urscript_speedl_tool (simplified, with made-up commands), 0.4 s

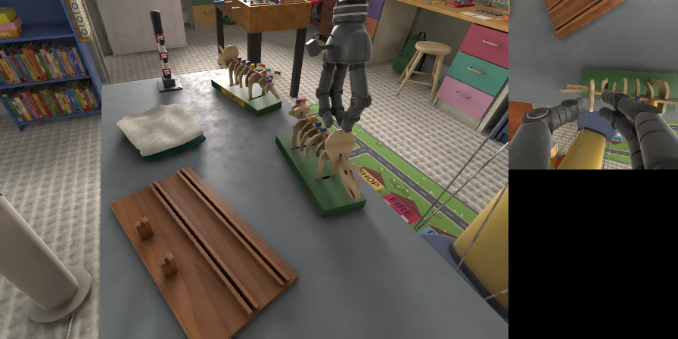R 188 306 499, 7 95 -29, -27 30 92, 22, tips 0 -23 176, 15 22 178, -15 21 178. Camera 500, 1 67 74, 100 -2 0

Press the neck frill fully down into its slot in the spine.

speedl(in_tool([0.003, -0.006, 0.045, 0.02, -0.03, 0.00]), a=5)
rq_move(244)
set_thumb([0.000, 0.000, 0.001])
set_index([0.000, 0.000, 0.002])
set_middle([0.000, -0.001, 0.002])
